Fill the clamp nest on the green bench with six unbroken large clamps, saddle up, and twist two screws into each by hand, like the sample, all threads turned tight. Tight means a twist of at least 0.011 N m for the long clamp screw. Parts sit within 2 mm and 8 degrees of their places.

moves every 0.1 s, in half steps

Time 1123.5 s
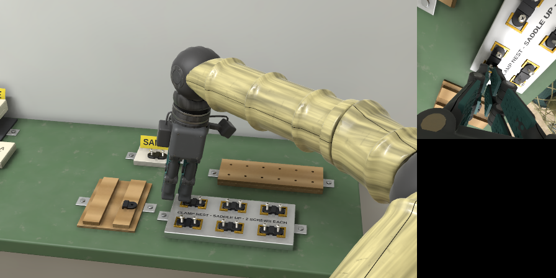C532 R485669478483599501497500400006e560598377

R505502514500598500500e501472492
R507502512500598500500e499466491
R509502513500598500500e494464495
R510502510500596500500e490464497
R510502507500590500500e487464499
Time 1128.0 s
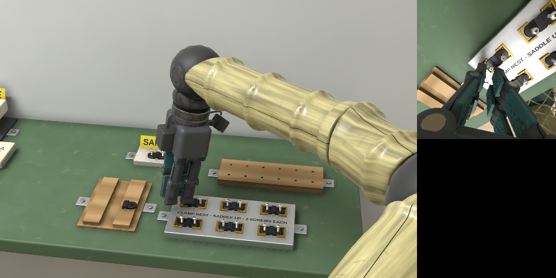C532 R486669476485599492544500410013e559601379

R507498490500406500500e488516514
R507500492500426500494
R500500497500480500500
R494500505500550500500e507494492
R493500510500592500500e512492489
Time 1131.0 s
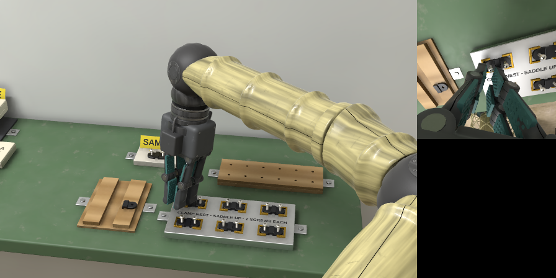C532 R487669475489599487580500440012e558603381

R502500496500478500500
hold
hold
hold
R492498506499544498495
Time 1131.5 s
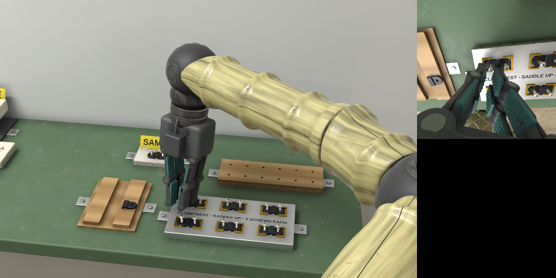C532 R488669474491599486586500448012e557603381

R490498510500586500500e509488491
R489500513500604500500e513494488
R492502513500604500500e514488485
R495500516500604500500e513480483
R499498516500604500500e509474486
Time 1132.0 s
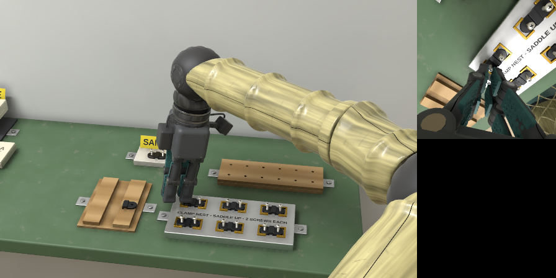C532 R485669478483599498514500401007e560599378

R502500513500600500500e506472488
R503500515500598500500e502466489
R505500514500598500500e499466491
R508500511502596499500e494464495
R511500509500596500500e490462497
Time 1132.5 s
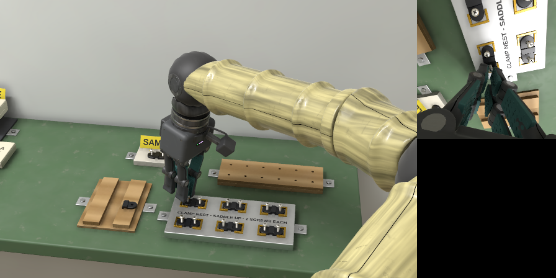C532 R487670481488598512430500429007e560591376

R512500506500586500500e487464499
R511500505500574500500e486468501
R503500500500528500505e493486500
R493498498500462500500e507516500
R489500495500420500500
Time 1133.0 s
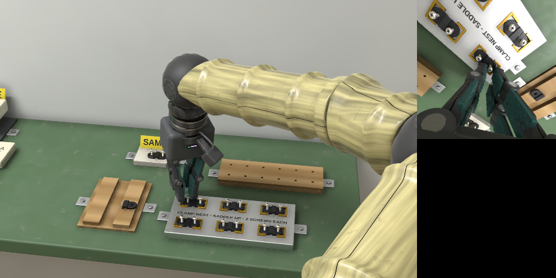C532 R488669482492598516410500457012e558586376

R489500491500406500500e514542502
R487498489500402500500e512544503
R491500487500402500500e508540504
R494500485500400500500e501534509
R497500485500400500500e499530508
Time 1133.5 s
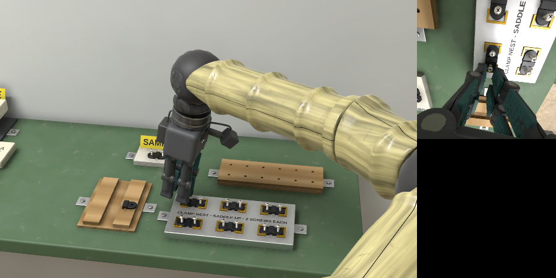C532 R486669479483599504477500403012e561596377

R499500486500400500500e494526512
R501500484500400500500e491524514
R504500485500396500500e487520517
R508500487500398500500e488516514
R507500490500412500500e488514514
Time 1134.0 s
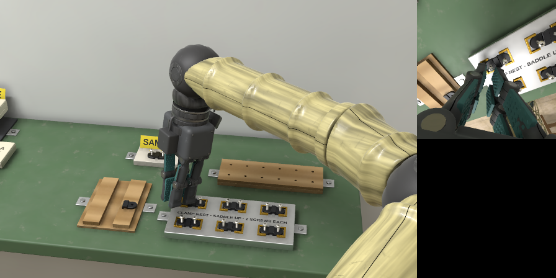C532 R487669475487599489565500424012e558602380

R505500494498438501495
R498500501500500500500
R493500508499564498500e505492494
R491500511500598500500e514488485
R492500513500606500497e514484485
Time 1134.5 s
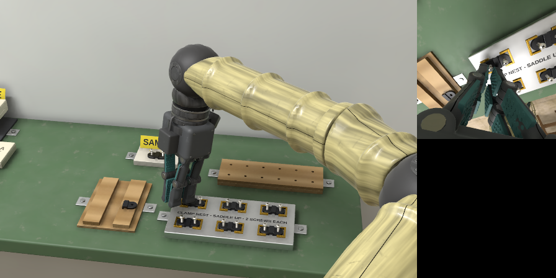C532 R486670476485598491552500415007e559602379

R495500514500606500500e512482486
R497500517500604500500e509476486
R502500516500600500500e505472489
R503500515500598500500e503468488
R507500512500596500500e499466491
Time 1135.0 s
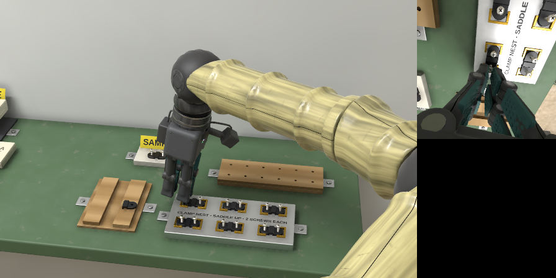C532 R486670480484598507461500408007e560595376

R508500511500596500500e494464495
R510500510500596500500e490462497
R510500507500590500500e487462499
R511500505500574500500e486466501
R504500502499534498506e493486500
